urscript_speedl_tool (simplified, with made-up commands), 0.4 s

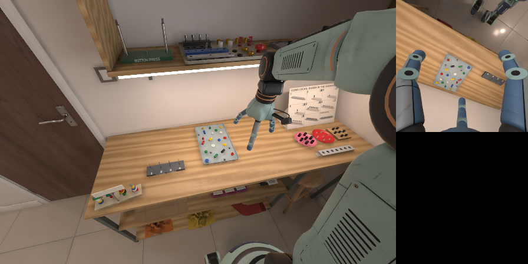R 214 406 406, 0 100 0, -99 0 -16, 142, tips 0 -82 147, 71 41 147, -71 41 147. Base. Camera 774, 0 71 71, 100 0 0

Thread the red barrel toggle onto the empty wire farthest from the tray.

speedl(in_tool([0.000, 0.000, 0.000, 0.00, 0.00, 0.00]), a=5)
rq_move(0)
set_thumb([0.000, 0.000, 0.000])
set_index([0.000, 0.000, 0.000])
set_middle([0.000, 0.000, 0.000])
set_base([0.046, -0.010, 0.000])
